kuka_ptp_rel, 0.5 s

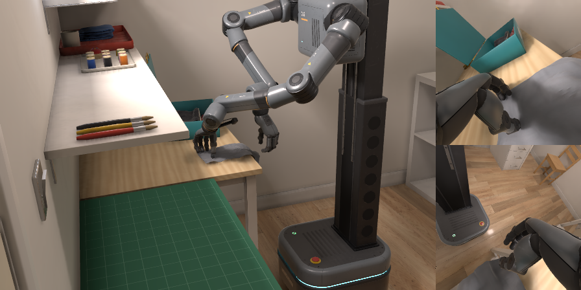R joints 83 21 -116 106 72 -37 -9, 348 50 821, 17 -36 -92, -41 82 -40, 27, tips 17 25 124, 26 69 125, 6 69 124, -15 69 121. L joints 43 23 -61 69 76 -44 -42, 567 -21 798, 0 -3 -100, -21 98 -3, 55, tips 17 -11 123, 27 -82 125, 6 -82 125, -16 -82 121. Torso joints 757. Base. Camera 979 1785 1581, -22 -90 -38, -96 27 -6

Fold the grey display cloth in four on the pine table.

R: PTP_REL {A1 -3.42, A2 6.93, A3 1.61, A4 6.58, A5 -12.58, A6 2.02, A7 14.63}
R: GRIP(31.8)
R: SET_thumb({thumb_x -0.1, thumb_y -1.9, thumb_z 0.0})
R: SET_index({index_x 0.2, index_y 1.4, index_z 0.0})
R: SET_middle({middle_x 0.0, middle_y 2.5, middle_z 0.0})
R: SET_ring({ring_x -0.1, ring_y 1.5, ring_z 0.0})
L: PTP_REL {A1 0.99, A2 -1.18, A3 0.57, A4 -2.76, A5 1.43, A6 -0.41, A7 -1.97}
L: GRIP(54.6)
